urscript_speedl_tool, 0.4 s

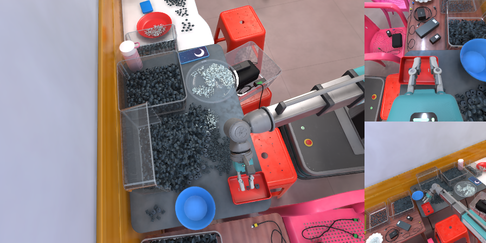R 141 738 93, 17 59 -79, -98 0 -20, 18. Camera 865, -9 91 41, 100 10 0

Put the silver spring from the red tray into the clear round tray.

speedl(in_tool([-0.061, -0.002, 0.043, 0.00, 0.00, 0.00]), a=5)
rq_move(190)
